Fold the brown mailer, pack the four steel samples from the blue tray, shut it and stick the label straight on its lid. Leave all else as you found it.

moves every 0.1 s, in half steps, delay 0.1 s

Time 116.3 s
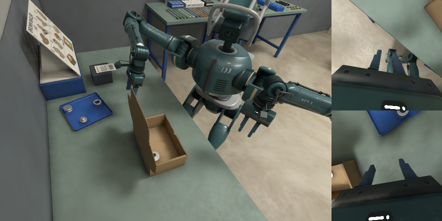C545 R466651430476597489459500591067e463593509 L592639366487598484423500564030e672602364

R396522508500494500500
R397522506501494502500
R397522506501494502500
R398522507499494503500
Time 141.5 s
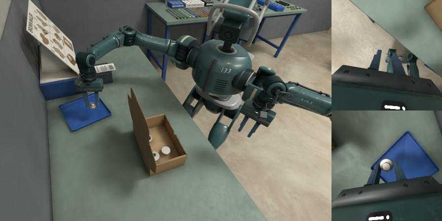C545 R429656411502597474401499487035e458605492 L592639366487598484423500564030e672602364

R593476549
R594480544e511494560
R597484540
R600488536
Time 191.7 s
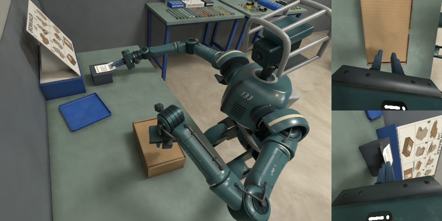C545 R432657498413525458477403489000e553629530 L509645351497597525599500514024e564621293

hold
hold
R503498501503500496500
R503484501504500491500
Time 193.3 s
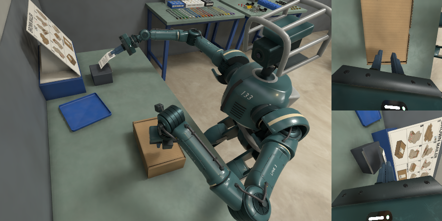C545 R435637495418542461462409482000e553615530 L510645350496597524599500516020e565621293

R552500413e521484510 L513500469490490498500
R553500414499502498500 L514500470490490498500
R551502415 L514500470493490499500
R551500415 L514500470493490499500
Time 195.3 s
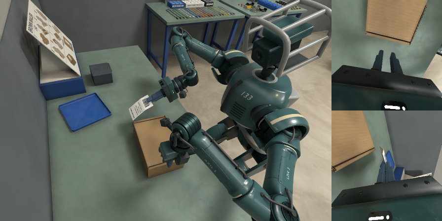C545 R493637400416542467461409484000e525601494 L518645332495600505593503536020e576616285

R551502415e478490388 L500500500
R551502415499502498500e487490387
R551502415
R540500434
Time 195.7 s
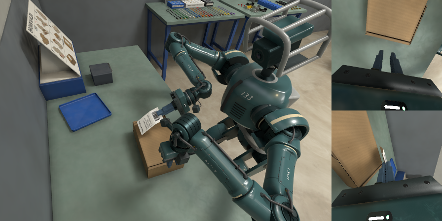C545 R505637381416543468460410485000e520598469 L518645332495600505593503536020e576616285

R518500470
R504500495
hold
hold
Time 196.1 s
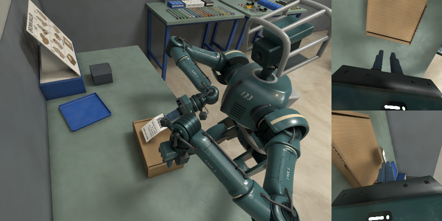C545 R509637375416543468460410485000e520598457 L518645332495600505593503536020e576616285

R500522500
R501542502
R505544502
R511536503
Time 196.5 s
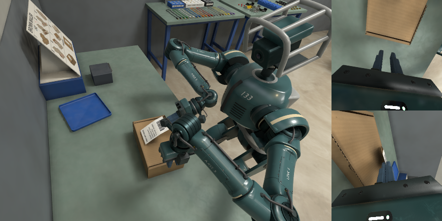C545 R509643375416543468460410485000e520601457 L518645332495600506593503536020e576616285

R512534505
R512534505
R513534504
R513530504e500512487
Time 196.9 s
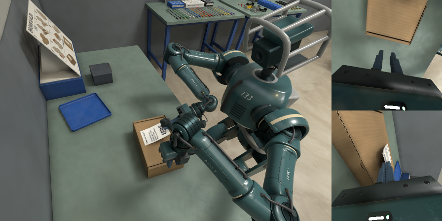C545 R512651376416543467460410485000e519605455 L518645332495600506593503536020e576616285

R506518504e501504493
R503506501500500500514
R505494502
R511488503
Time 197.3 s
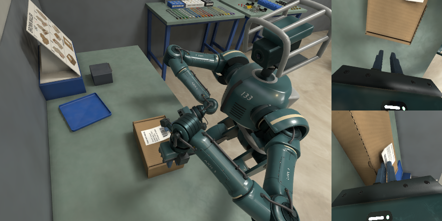C545 R513654377415542467460409485010e519607453 L518645332495600506593503536020e576616285

R525486510
R540482516
R553472520503500492500e511466487
R561462527508502485500e519430493
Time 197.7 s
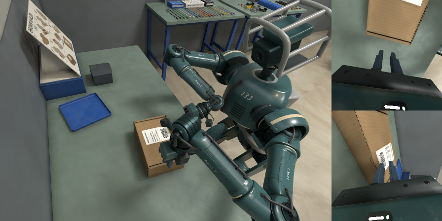C545 R520650379416543467459410485014e519606452 L518645332495600506593503536020e576616285

R552460541510500479500e523416519
R534462552510500475500e520424557
R510468567510502470500e512456593
R493474573511500469500e507488618
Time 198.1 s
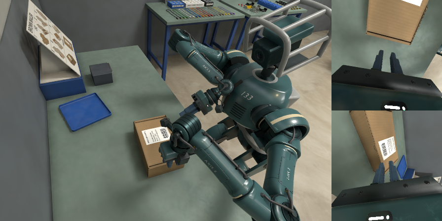C545 R530642389424559471445419479014e523590457 L518645332495600506593503536020e576616285

R483478576511500469500
R481480573510500470500
R489488544506500481500
R497496515
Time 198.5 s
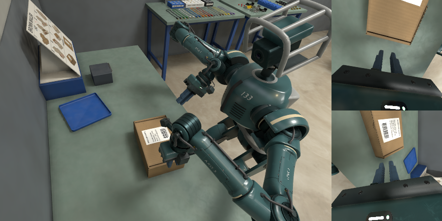C545 R526637405439576476429435474014e525590483 L518645332495600506593503536020e576616285

hold
hold
R500500500500500500540 L484506544
R499500498500500500540 L470512585
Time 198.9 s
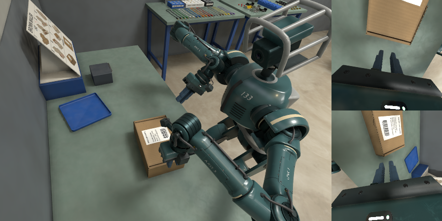C545 R527637406440577477428436473017e526591486 L517645335495600506593503536020e574616287

R498500501500500500540 L464514600
R500500500500500500534 L465512599500498500500
L465512599e435492565
L464516597e442492566
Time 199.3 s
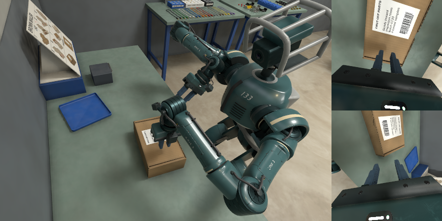C545 R526637406440577477428436473053e526590486 L509648358495600505593502537020e558615300

L470530585
L477544566
L487540536
L497526511
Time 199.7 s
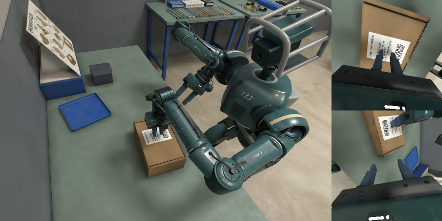C545 R526637406440577477428436473060e526590486 L504655372495600505593502537020e550617309

L500516500
L499512498
L500510500500498500500
L500508500
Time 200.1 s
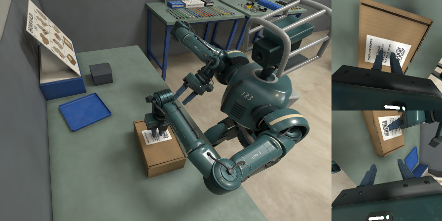C545 R527637406440577477428436473060e526590486 L504658372494600505593503537020e550619310

L500498500
L502486499502502499540
L502480499500502500540
L499484498500500500540
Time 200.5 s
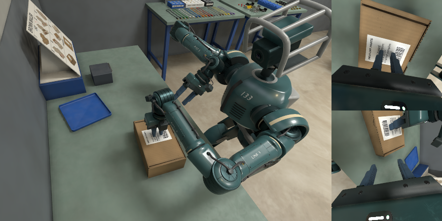C545 R526637406440577477428436473060e526591486 L504656372495600506593503537026e550618310

L498492501500500500540
L500496500500500500539
hold
L500502500
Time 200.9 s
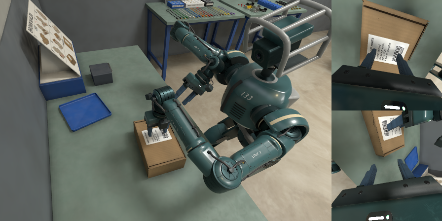C545 R526637406440577477428436473060e526590486 L504654372495600506593503537062e550617310

L500512500
L500520500
L500522500
L500518500
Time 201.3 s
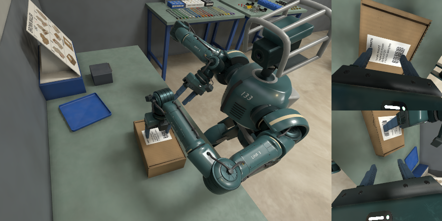C545 R526637406440577477428436473060e526590486 L504658372495600506593503537078e550619310

hold
L502504495
L508474476499502498500
L516442453500504500500
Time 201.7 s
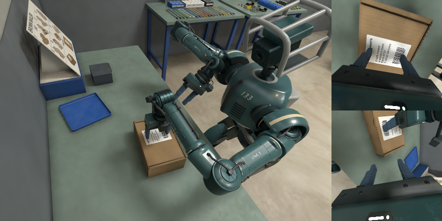C545 R526637406440577477428436473060e526590486 L504657371495600505593503537078e550619310

L524436434e535472455
L529454420e549472443
L530464415e559468440
L532466414e560472447
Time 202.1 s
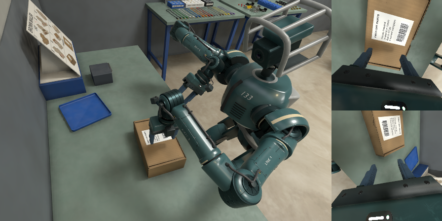C545 R526637406440577477428436473060e526590486 L510645356494600506593503536078e558613300

L534466413
L531468412e562488455
L532468414e565480460
L530468419e558486468
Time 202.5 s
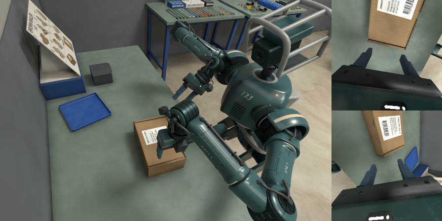C545 R526637406440577477428436473060e526590486 L517638336494600506593503536078e572609289

L519482450499500498500
hold
hold
hold
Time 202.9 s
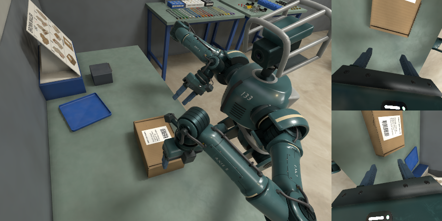C545 R526637406440577477428436473060e526591486 L520634327495600506593503535078e580608284

L500500500
hold
hold
hold
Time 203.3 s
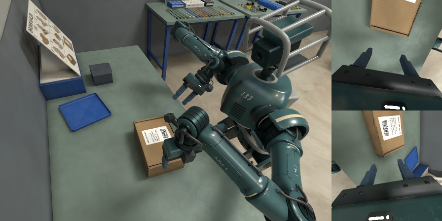C545 R526637406440577477428436473060e526591486 L520634327495600506593503536078e580608284

hold
hold
hold
hold
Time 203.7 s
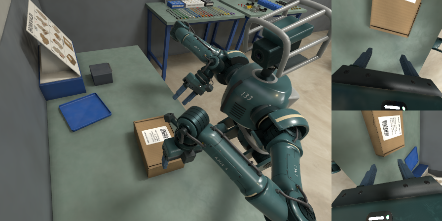C545 R526637406440577477428436473060e526591486 L520634327495600506593503536078e580608284

done
